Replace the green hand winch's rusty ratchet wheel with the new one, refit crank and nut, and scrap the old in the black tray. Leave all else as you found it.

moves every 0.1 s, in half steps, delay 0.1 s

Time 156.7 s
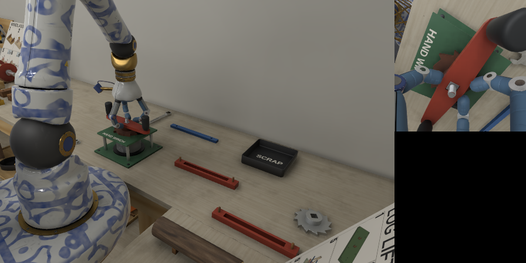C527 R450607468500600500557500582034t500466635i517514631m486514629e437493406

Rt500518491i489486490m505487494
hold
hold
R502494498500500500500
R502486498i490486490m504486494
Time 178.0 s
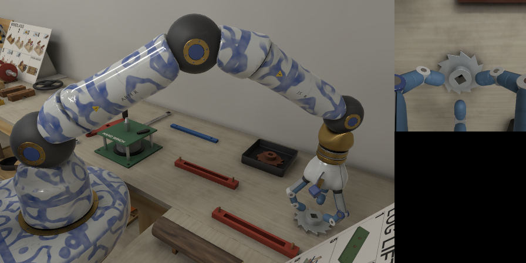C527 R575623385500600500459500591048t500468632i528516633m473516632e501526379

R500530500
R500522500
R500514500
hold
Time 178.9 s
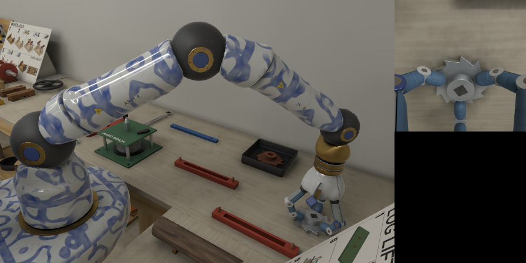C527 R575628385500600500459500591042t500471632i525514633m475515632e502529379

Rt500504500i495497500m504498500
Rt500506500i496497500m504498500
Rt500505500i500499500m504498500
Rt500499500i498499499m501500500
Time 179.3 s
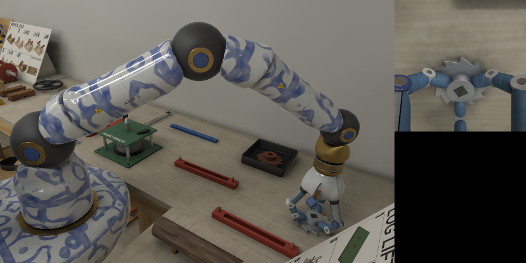C527 R575628385500600500459500591035t500475633i523513633m478513633e502529379

Rt500503497i491495495m507496496
Rt500508495i486492491m512493492
Rt500509495m512493492
R500498500
Ri488493493
Rm511494494
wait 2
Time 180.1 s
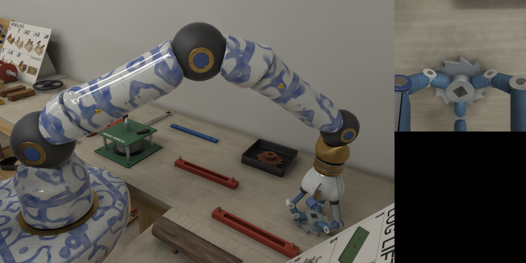C527 R575629385500600500459500591032t500476632i521512632m479512632e502529379

hold
R500492500
R500486500
R498476500
R496466502
R487446508498496500500t500509495i486492492m513493492
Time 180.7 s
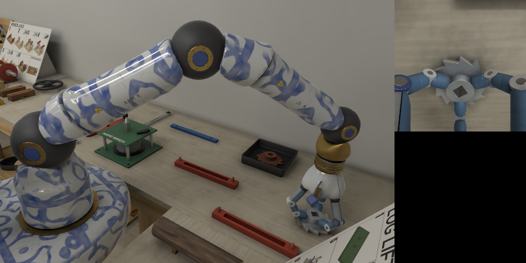C527 R575626385500600500459500591032t500476632i521512632m479512632e501527379

R476432515498490500500t500510494i484491490m515492491
R455428529500484500500t500512493i483490489m516491489
R434436540500480500500
R415452552500478500500
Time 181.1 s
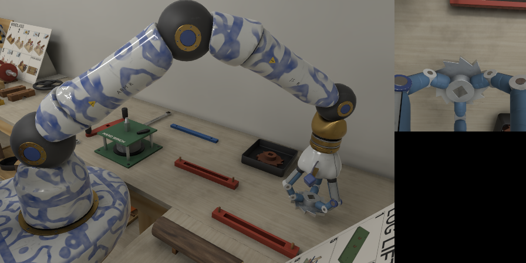C527 R568613389501600500452501588032t500476632i521512632m479512631e492515380

R404468561500476502500
R401480564500476502500
R399482564500478502500
R397482564500478502500
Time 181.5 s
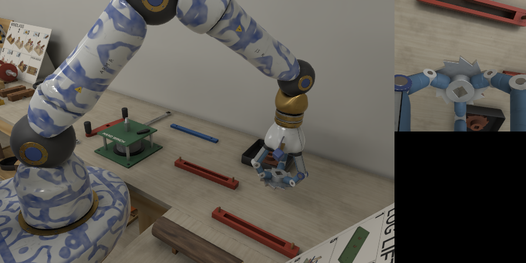C527 R548607402501600500438501578032t500476632i521512632m479512631e478503383

R397480566500476502500
R399482564500476502500
R399482564500478502500
R397482564500478502500
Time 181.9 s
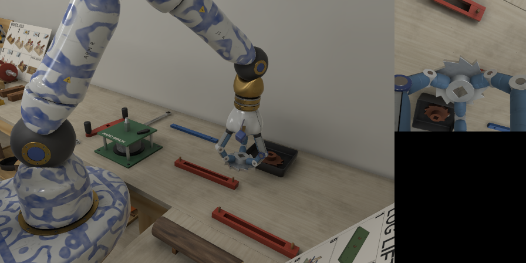C527 R527604415501600500426501567032t500476632i521512632m479512631e464495386

R397480566500476500500
R397482566500476500500
R399482564500478502500
R399482564500478502500
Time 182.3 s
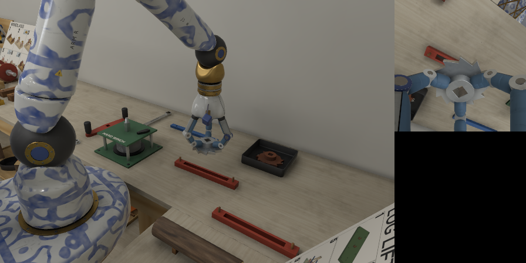C527 R506600429502600500416502554032t500476632i521512632m479512631e452491387

R399482566500478502500
R397482566500476502500
R397482564500476502500
R399480564500478502500
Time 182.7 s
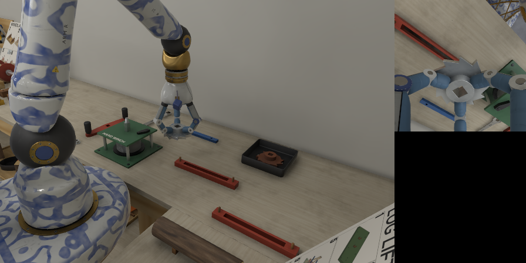C527 R485597443502600499408502539032t500476632i521512632m479512631e443489388

R399480566500478502500
R399482566500476502500
R399484564500476502500
R406488559502480502500
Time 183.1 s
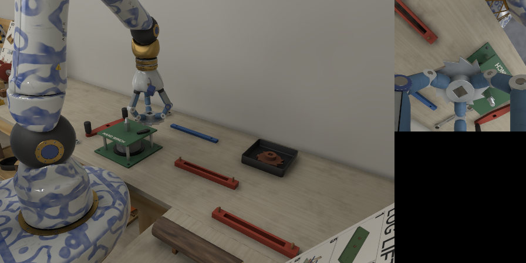C527 R464594456502600499403502523032t500476632i521512632m479512631e440489391

R420494554502482502500
R446506536500488502500
R470516520500494502500
R489516507
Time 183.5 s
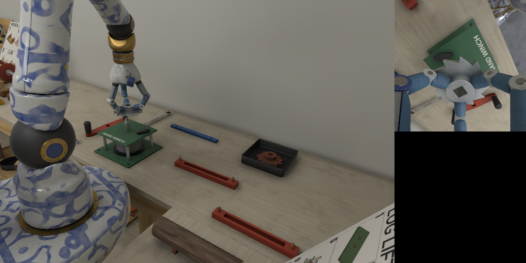C527 R449594465501600499401502513032t500476632i521512632m479512631e442491396

R496510502
R500504500
hold
hold
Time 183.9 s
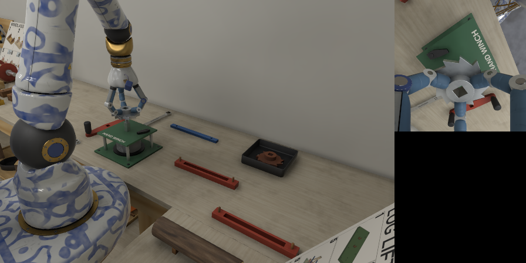C527 R449596466501600500401501512032t500476632i521512632m479512631e443491397

hold
R500500498
R502502496500502500500
R502504496
R500506498
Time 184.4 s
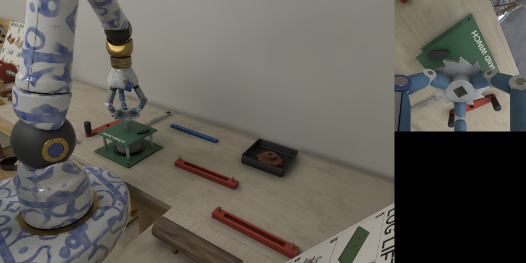C527 R449597466501600500401501513032t500476632i521512632m479512631e443491397

R500508500
R500510500
R500510500
R500508500
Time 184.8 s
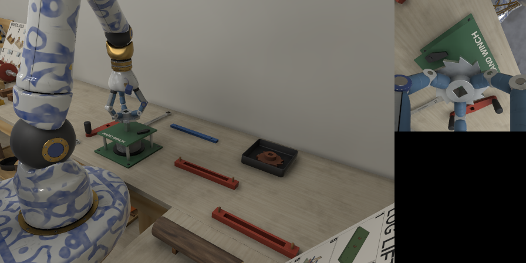C527 R449600466501600500401501513032t500476632i521512632m479512631e444492398

R500508500
R500508500
R500508500
R500508498
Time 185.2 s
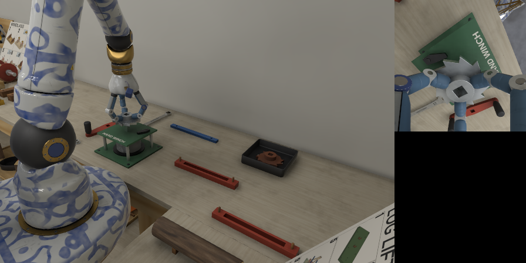C527 R449602466501600500401501513032t500476632i521512632m479512631e445492400

R500508498
R500508500
R500510500
R500510500
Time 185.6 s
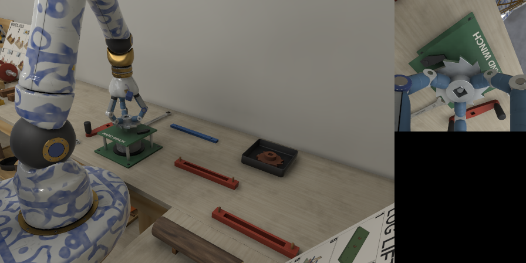C527 R449604466501600500401501513032t500476632i521512632m479512631e445493401

R500508498i483491490m515490490
R500508500
R500508500
R502508500
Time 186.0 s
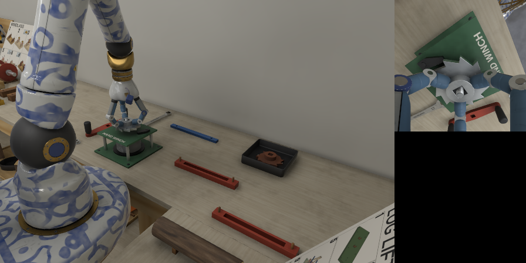C527 R449607466501600500401501513032t500476632i521512632m479512631e446493402

R500508498
R500508498
R500510500
R500510500
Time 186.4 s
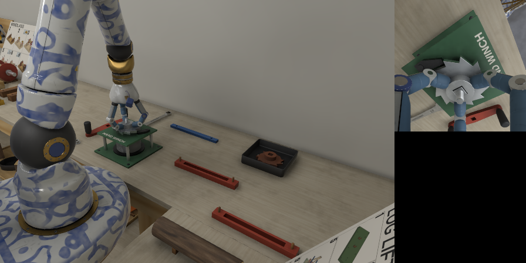C527 R449609466501600500401501513032t500476632i520512632m479512632e447494404

R500508500
R500506500
R500506500
hold
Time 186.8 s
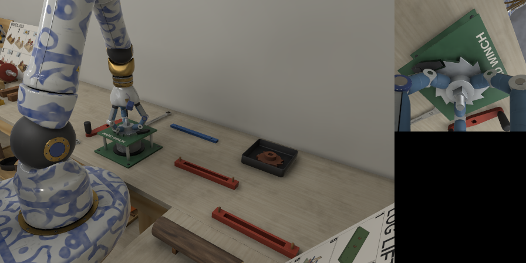C527 R449611466501600500401501513032t500476632i520512632m479512631e448494405

R500498500
hold
hold
hold
hold
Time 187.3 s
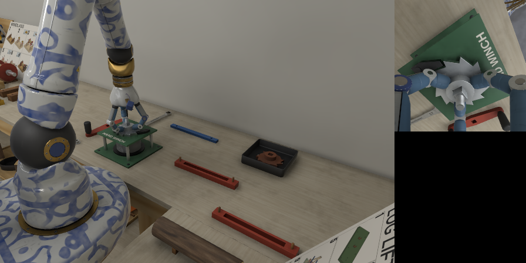C527 R449611466501600500401501513033t500475632i521512633m478512632e448494405

hold
R500500498t500508496i490494495m510494495
Rt500501499i498499499m502499499
Rt500499500i501500500m499500500
R502498500t500498500i501501500m499501500
Rt500498500i501501500m499501500
R500500500t500498500i502501500m498501500
Rt500495500i506503499m495503500
Ri506503500m495503501
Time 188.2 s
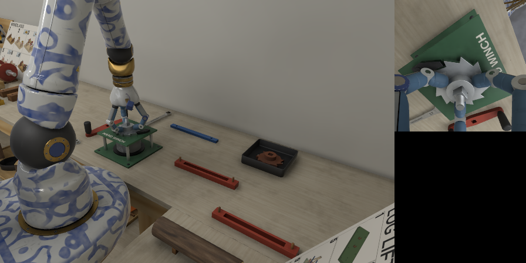C527 R449611466501600500401501513040t500472632i524514633m475514632e448494404

Ri504502500m497502500
Rm499501500
Rt500499501
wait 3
R500492500
R500484500
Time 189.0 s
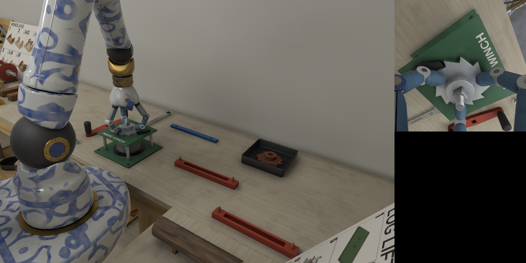C527 R449611466501600500401501513048t500468633i528516632m472516632e448494404

R500468500
R500456500
R498448502500502502500
R495444507500504502500t500498502i503501504m497502504
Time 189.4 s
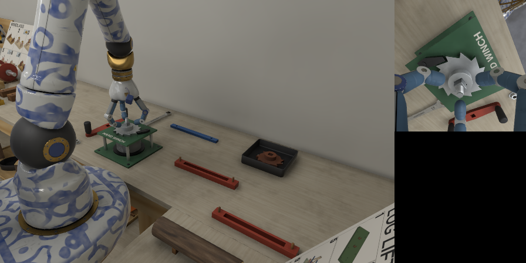C527 R449603466501600500401501513048t500468633i528516632m472516632e444492399

R481448524498510500500t500497504i504502505m496502505
R465456546498516500500
R450474570500520500500t500498502
R439490584500524502500
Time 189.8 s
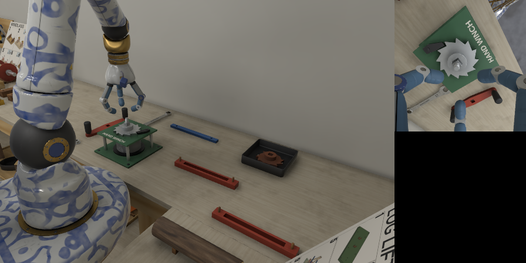C527 R444593473501600500402501522055t500465637i532518637m469518637e444493403

R434508588500526502500m500500501
R435524586500526502500
R439542582502526500500
R442556577502526500500t500499501
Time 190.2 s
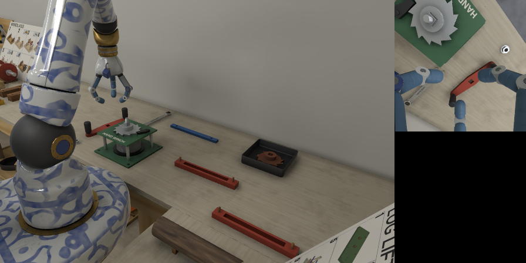C527 R430596491500600499408500540056t500465637i532518637m468518638e444502421

R448564570502524500500
R455564564502522502500
R467550546504516502500
R481534526504510500500
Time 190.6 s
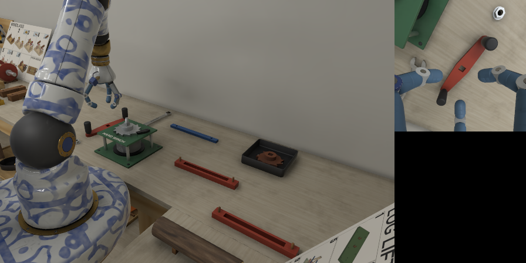C527 R420608505500600499416500554057t500464638i532518637m468518638e440513435

R491516511502506500500
hold
hold
hold
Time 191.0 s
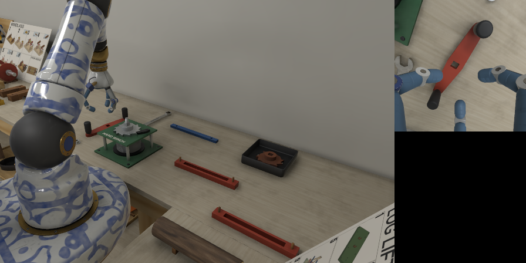C527 R418612507500600500418500558057t500464638i532518637m468518638e439514437

R502510500
R504524500
R504544500500504500500
R504556500502506500500
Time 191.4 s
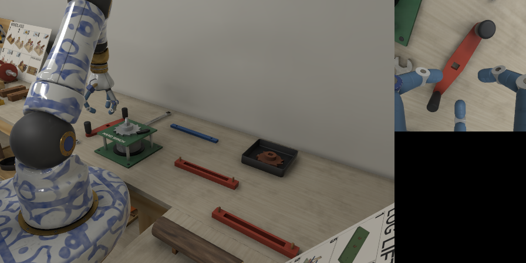C527 R419615507500600500418500558057t500464638i532518637m468518638e440516439

R504558500
R504550500500502500500
R502534500
R500520500
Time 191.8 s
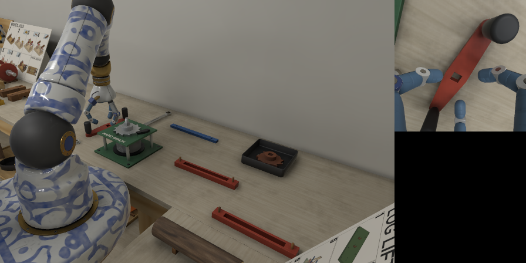C527 R419626507500600500420500560057t500464638i532518637m468518638e440520442

R500508500
hold
hold
hold
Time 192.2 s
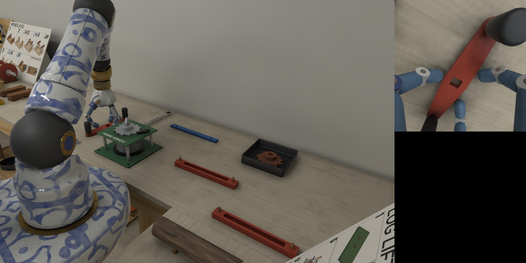C527 R419628507500600500420500560057t500464638i532518637m468518638e440521443

R500502500
R500504500
R500506500
R500506498
R500506498
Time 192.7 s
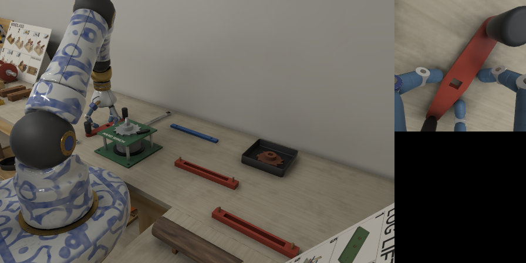C527 R419629507500600500420500560057t500464638i532518637m468518638e440521443

R500508500
R500500500
hold
hold
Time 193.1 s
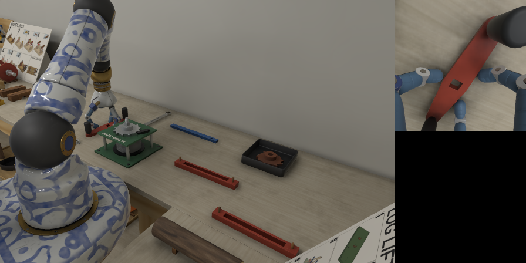C527 R419629507500600500420500560057t500464638i532518637m468518638e440521443

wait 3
R500502500t500504496i495497495m504498494
R500504500t500505495
Ri495498496m504498496
Rt500500501i500501500m504498499
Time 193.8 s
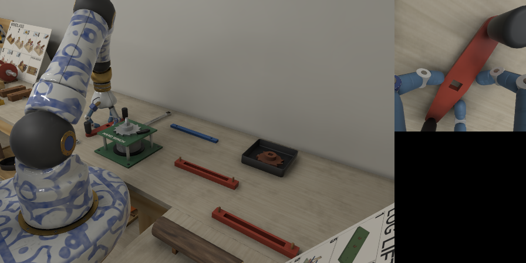C527 R419630507500600500420500560049t500467634i528516633m472516633e440521443

Rt500497503m504497500
Rt500499503i500499500m501499500
Rt500506499i492495496m506496496
Rt500513496i485491492m513492492
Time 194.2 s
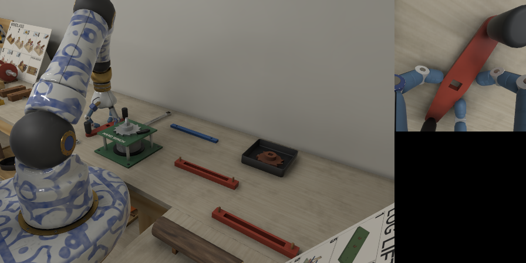C527 R419630507500600500420500560047t500466636i527516633m475515633e440521443

Rt500516493i482489489m517490489
Ri487490492m513490491
Rt500517489i488488492m512488492
Rt500517489i489488493
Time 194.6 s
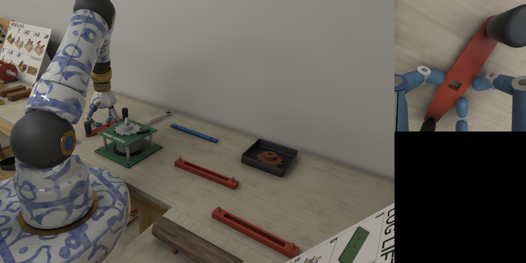C527 R419630507500600500420500560039t500467636i520515630m481514630e440521443

R500498500
R500494500
R500484500t500516491i489488492m511487492
R502472498500502500500
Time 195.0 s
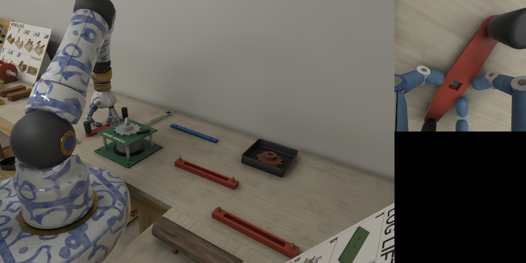C527 R419629507500600500420500560038t500467634i520515632m481514631e440521443

R505454493500508500500
R512432484502516502500i489487491m511486491
R519414474502526502500
R528400463500538502500
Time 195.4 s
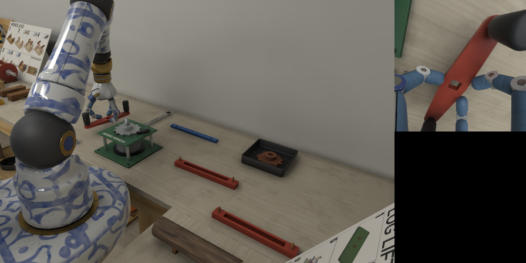C527 R422616504499600502427498569038t500467634i520514632m481514632e441513435

R533398458500546500500
R537404453500550500500
R539424451500554502500i490487491m510486490
R540450449502558502500
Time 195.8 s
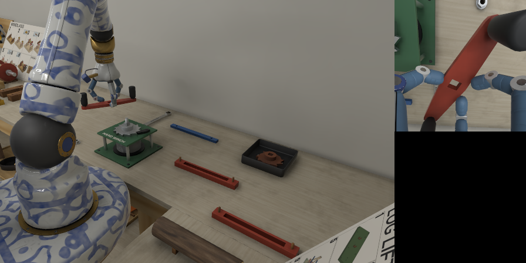C527 R429598495499600503456497590038t500466634i520514632m481513632e440501420

R542472449502558500500
R542484447500558500500
R542490447500560502500i491487491
R542492447502560500500
